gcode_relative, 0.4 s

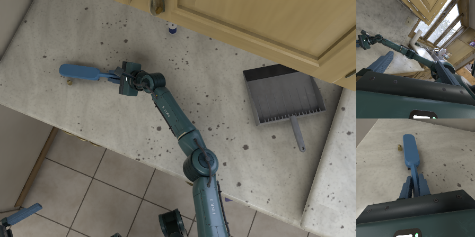R 748 -163 50, 57 58 -59, 81 -50 30, 18. L 335 84 401, 13 -99 -7, -91 -15 38, 110. Camera 323 -230 1149, 17 -8 -98, -39 -92 1

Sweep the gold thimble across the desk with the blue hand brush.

T1 G91 G1 X0.0 Y0.4 Z23.8 A-0.1 B0.1 C-0.5 S0.1
